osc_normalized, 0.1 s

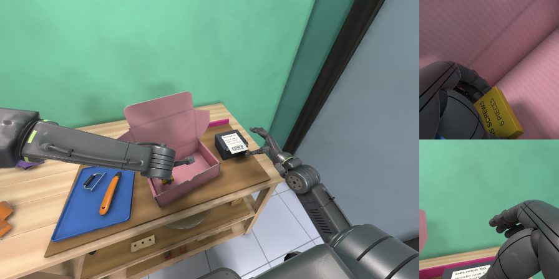R 456 -308 153, 74 55 -38, 66 -51 55, 81, tips 13 -10 103, 18 89 104, 3 90 105, -11 90 102, -24 88 86. L 463 17 88, 0 1 -100, -98 -20 0, 54, tips 12 -5 105, 18 -72 105, 3 -73 105, -10 -73 102, -23 -68 92. Base. Camera 131 -30 525, 70 -25 -67, -33 -94 0

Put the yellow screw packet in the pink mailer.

[0.001, 0.002, 0.000, 0.000, 0.000, 0.000, -1.00, 0.000, 0.000, 0.000, 0.000, 0.000, 0.000, 0.000, 0.000, 0.000, 0.000, 0.000, 0.000, 0.000, 0.000, 0.000, 0.003, -0.013, -0.067, 0.000, 0.000, 0.000, 0.01, 0.000, 0.000, 0.000, 0.000, 0.000, 0.000, 0.000, 0.000, 0.000, 0.000, 0.000, 0.000, 0.000, 0.000, 0.000, 0.000, 0.000, 0.000]
